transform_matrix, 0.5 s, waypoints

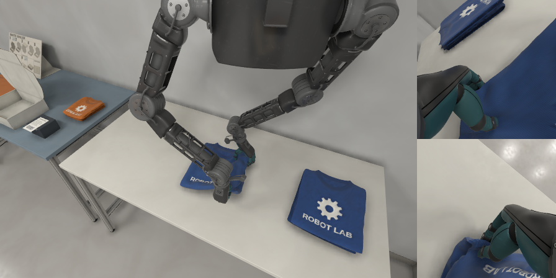R 152 -76 869, -67 26 -69, 65 -23 -72, 4, tips 14 30 126, 22 49 125, 5 49 126, -13 49 122. L -73 -15 821, -7 -21 -98, -34 -92 22, 47, tips 15 -15 124, 21 -78 125, 4 -78 125, -12 -79 121. Base. Camera 746 -105 1745, -72 -8 -69, -10 99 0
right matrix: 0.348 0.652 -0.674 0.152 0.938 -0.233 0.258 -0.076 0.011 -0.721 -0.693 0.869; gripper: 0.004; thumb: 0.014 0.030 0.126; index: 0.022 0.049 0.125; middle: 0.005 0.049 0.126; ring: -0.013 0.049 0.122
left matrix: 0.938 -0.338 -0.072 -0.073 -0.346 -0.915 -0.207 -0.015 0.004 0.219 -0.976 0.821; gripper: 0.047; thumb: 0.015 -0.015 0.124; index: 0.021 -0.078 0.125; middle: 0.004 -0.078 0.125; ring: -0.012 -0.079 0.121
base: 0.000 0.000 0.000

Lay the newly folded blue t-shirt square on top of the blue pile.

right matrix: 0.347 0.651 -0.675 0.152 0.938 -0.233 0.258 -0.076 0.011 -0.722 -0.692 0.870; gripper: 0.000; thumb: 0.020 0.075 0.104; index: 0.018 0.027 0.114; middle: 0.005 0.036 0.119; ring: -0.012 0.047 0.122
left matrix: 0.938 -0.339 -0.067 -0.075 -0.346 -0.919 -0.188 -0.016 0.002 0.199 -0.980 0.818; gripper: 0.035; thumb: 0.015 -0.022 0.124; index: 0.021 -0.072 0.125; middle: 0.004 -0.071 0.125; ring: -0.012 -0.070 0.121
